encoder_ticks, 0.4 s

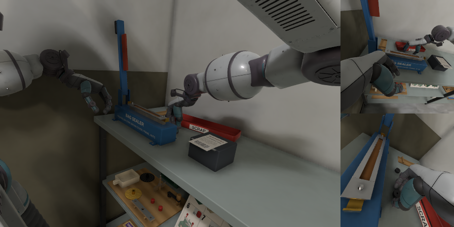R joints 79 26 -101 98 60 -37 12, 575 128 22, 0 0 -100, 34 94 0, 35, tips 22 30 153, 34 86 154, 9 85 154. L joints -32 15 30 140 66 -66 18, 293 273 107, 6 -71 -70, -98 -19 11, 30, tips 21 -33 153, 30 -83 155, 6 -83 155. Torso joints 554. Base. Camera -27 -439 334, 68 68 -29, 72 -68 10
2952,2345,898,3166,2735,1628,2182,35,22,30,153,34,86,154,9,85,154,1683,2214,2391,3641,2800,1301,2255,30,21,-33,153,30,-83,155,6,-83,155,554,0,0,2048

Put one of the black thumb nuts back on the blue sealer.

2951,2346,898,3166,2734,1628,2183,18,22,37,153,34,78,154,9,77,154,1683,2214,2391,3641,2801,1301,2255,31,22,-33,153,30,-83,155,6,-83,155,554,0,0,2048
